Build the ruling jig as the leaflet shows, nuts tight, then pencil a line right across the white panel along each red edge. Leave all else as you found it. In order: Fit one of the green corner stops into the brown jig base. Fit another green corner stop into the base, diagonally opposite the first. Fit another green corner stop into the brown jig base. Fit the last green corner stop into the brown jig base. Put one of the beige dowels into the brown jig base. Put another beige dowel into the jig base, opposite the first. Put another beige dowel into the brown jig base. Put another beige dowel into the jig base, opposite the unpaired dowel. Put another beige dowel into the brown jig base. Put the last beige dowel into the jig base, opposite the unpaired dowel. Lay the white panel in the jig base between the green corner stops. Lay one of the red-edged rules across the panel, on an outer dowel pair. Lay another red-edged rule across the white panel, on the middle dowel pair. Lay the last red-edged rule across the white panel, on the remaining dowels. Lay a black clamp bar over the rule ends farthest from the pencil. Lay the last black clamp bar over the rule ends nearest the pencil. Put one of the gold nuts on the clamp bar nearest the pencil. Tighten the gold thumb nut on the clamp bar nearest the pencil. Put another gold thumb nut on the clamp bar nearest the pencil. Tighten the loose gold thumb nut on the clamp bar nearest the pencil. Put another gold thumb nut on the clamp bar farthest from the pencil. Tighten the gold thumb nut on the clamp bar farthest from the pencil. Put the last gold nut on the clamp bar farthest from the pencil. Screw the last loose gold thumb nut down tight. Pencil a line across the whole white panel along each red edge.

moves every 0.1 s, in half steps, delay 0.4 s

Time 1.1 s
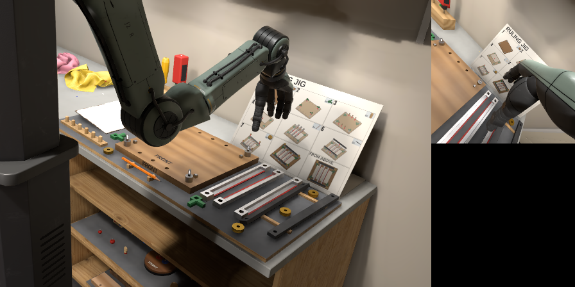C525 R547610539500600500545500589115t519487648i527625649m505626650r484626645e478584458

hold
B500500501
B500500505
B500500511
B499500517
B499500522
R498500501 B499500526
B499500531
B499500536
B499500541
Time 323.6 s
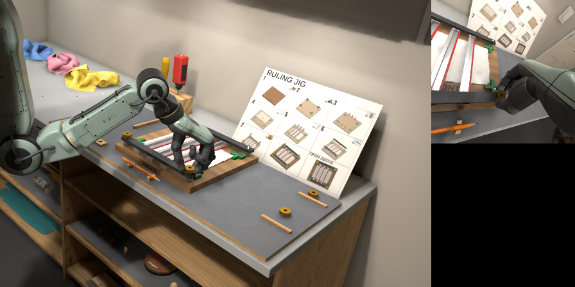C525 R499641517498600500595502531021t519536648i531576650m508577650r487549572e399626488

R500498502498580500500i499493498r500501499
R500498502500560502500
R500498502500528502500
hold
hold
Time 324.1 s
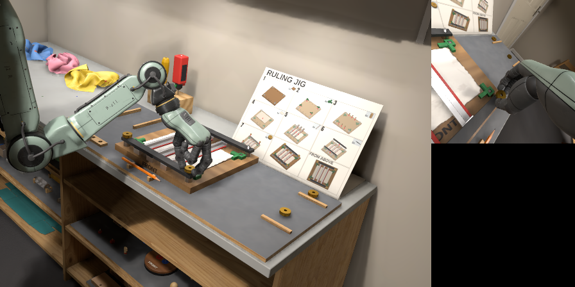C525 R499641517499600501590501456021t520536648i531576650m509577650r487551568e403626492

R500498502500494500500t501508498i499495499m499495498
R500498502500486500500t500502500i500499500m500498500
R498498501500470500500t500499500i500501500m500501500
R498496500500454500500
R500496500500438500500t500499500i500501500m500501500
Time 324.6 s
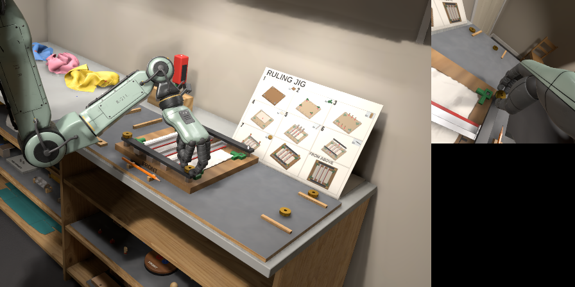C525 R499641518500600501574501433021t520536648i531576650m509577650r487552567e408625496

R500496500500426500500t500499500m500501500
R498496500500424500500t500497500i500503500m500503500
R498498500500426500500
R499502498502428500500r500499501
R500502498502428500500r500498506
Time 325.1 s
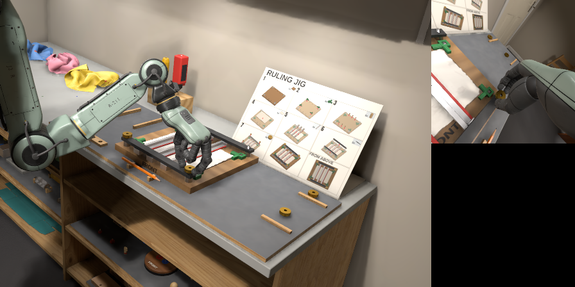C525 R499640518499600500593501463025t520535649i531578650m508579650r487552567e403626491

R500500498502428500500
R500500498502428500500r500499507
R500500498502426500500r500499507
R500502498500420500500
R502504499500418500500t500499500
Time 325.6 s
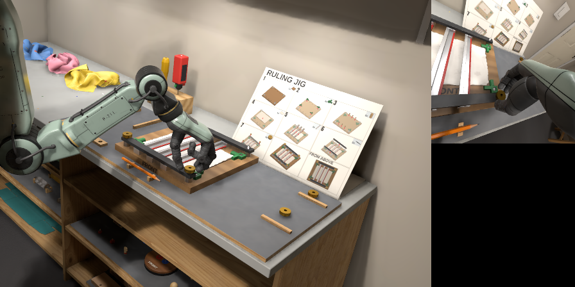C525 R498640518498600499595502532030t520532649i531581650m508582650r487550569e400626488

R502504499501418502500r500500501
R500502498501436502500r500500501
R500500500500468502500
hold
hold
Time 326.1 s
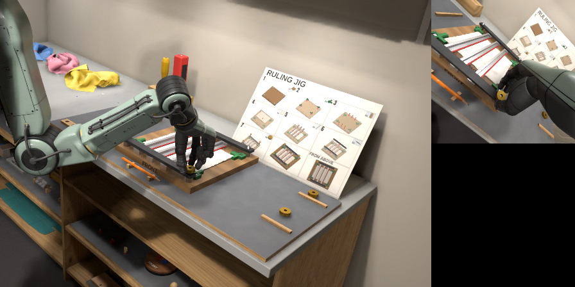C525 R499640517500600499549501587031t520532649i531581650m508582650r487549579e413624486

R500500500
hold
hold
R500502500
hold
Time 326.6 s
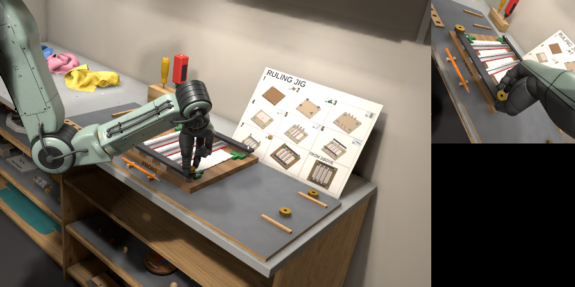C525 R499641517500600499521501598031t520531649i531581650m508582650r487549580e421622486

hold
hold
R500500498500504500500t500503500i500496500m500495500
R500500498500506500500t500505500i500494500m500494500
R500500500500512500500m500494499
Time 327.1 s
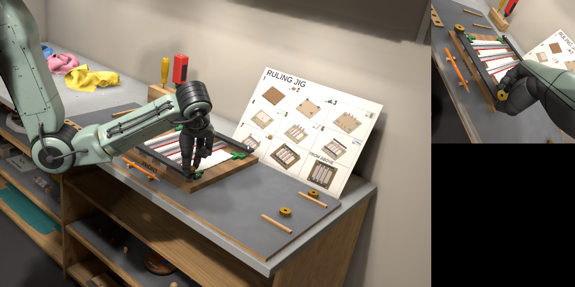C525 R499641517500600499521501598031t520531649i531581650m508582650r487549580e421622486

R500500500500518500500t500504500i500498500m500499499
R500500500500532500500t500504499i499497499m500497498r500500499
R498500500500546500500t501508498i499495498m500495498r500500497
R498502500500562500500t502512497i499493498m500493498r500500496
R500500502500576500500i499494498
R500500502499580498500t503512497i499493498m499493498r500500497
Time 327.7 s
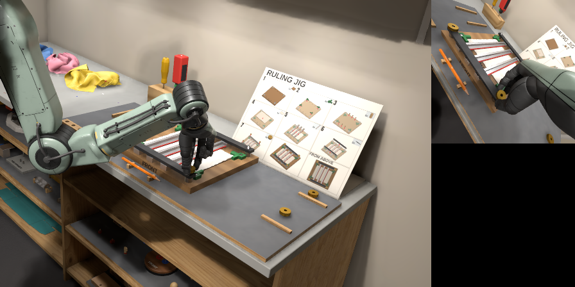C525 R499641517499600499530501595024t519534649i531577651m508578650r487549580e419623486

R498500500499576498500r500500497
R498500500500572498500r500500497
R500500502500572500500r500501497
R500500502498570500500r500501497
R500500502498570500500
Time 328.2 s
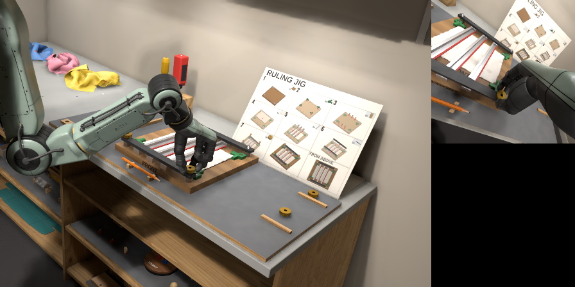C525 R499641517498600499579502561022t519535648i531575650m508576650r487549575e405626487

R500500502498572500500r500501497
R500500502498574500500
R500500502500578500500
R500500502500580500500r499501499
R500498502498560501500
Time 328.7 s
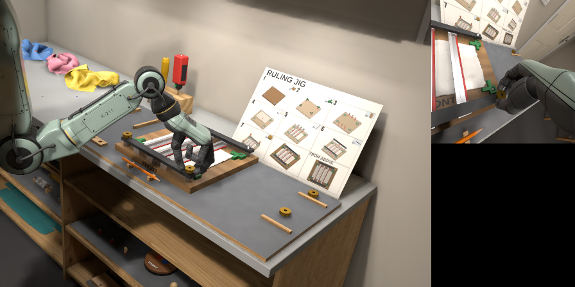C525 R499641517499600501600501498021t519536648i531576650m508576650r487550571e399626488

R500498502498526501500
R500498500500506502500
hold
hold
hold
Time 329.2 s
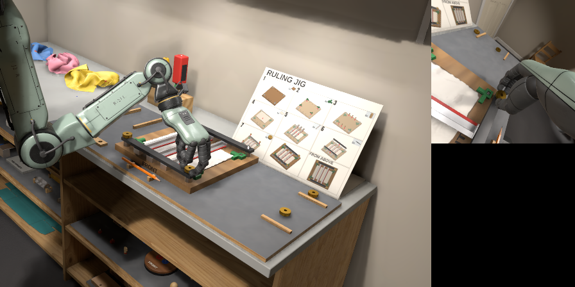C525 R499641517500600501579501438021t519536648i531576650m508576650r486551568e407625495

hold
R498498501
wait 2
R498498501500494500500t502508498i499495499m500496499
R498496501500486500500t501502500i500499500m500499500
R498496500500472500500t500499500i500501500m500501500
R500496500500456500500
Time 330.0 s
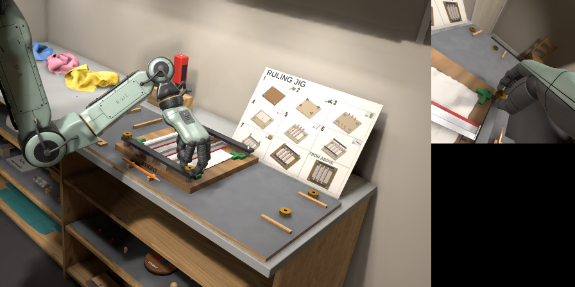C525 R499641517499600501575501434021t519536648i531576650m508576650r486551568e408625496

R500494502500438500500t499499499m500501499
R498496500502426500500t499499500i500501500
R499498498502424500500t500497500i500503500m500503500
R499500498500426498500t500498500m500503500
R498500500500428498500
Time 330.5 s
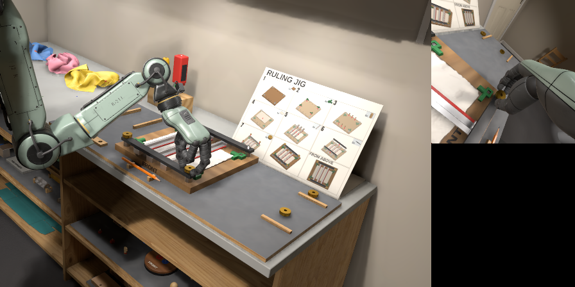C525 R499641518499600500587501451025t520534649i532578650m508578651r486551568e405625493

R500500500502430500500i500501500r500498505
R500500498502428500500t500499500i499501500r501497508
R500500498502428500500r501497508
R500502498500426500500m501500500r501499506
R500502498500420502500r500500504
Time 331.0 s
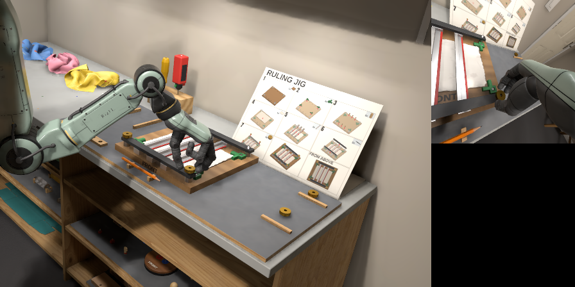C525 R498640517499600499598501519030t519532648i532580650m508581650r486551568e399626488

R500504498501418502500
R502504499501416502500
R502504500500436502500r500500501
R500502500500470502500
hold
